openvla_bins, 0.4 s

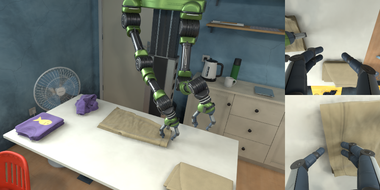R 162 264 1303, -15 88 44, -94 -27 23, 41, tips 0 -29 145, 12 29 146, -12 29 147. L 331 171 1144, -7 90 42, 86 27 -43, 47, tips 0 32 146, 12 -32 147, -12 -32 147. Base. Camera 798, 7 -90 -42

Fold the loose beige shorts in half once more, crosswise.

125 127 128 128 128 128 53 128 132 128 128 127 128 128 126 128 128 128 128 128 128 128 95 128 128 128 128 128 128 128 128 128 128 128 128
